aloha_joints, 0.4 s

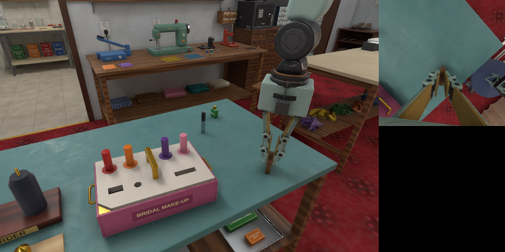R joints -25 49 124 -1 7 -101, 591 263 54, 0 0 -100, -80 -60 0, 13. Torso joints 235. Camera 228 739 478, 76 -41 -50, -47 -88 0
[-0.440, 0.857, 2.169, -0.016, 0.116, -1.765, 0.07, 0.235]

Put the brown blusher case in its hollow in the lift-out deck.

[-0.477, 0.796, 2.141, -0.009, 0.205, -1.652, 0.04, 0.235]
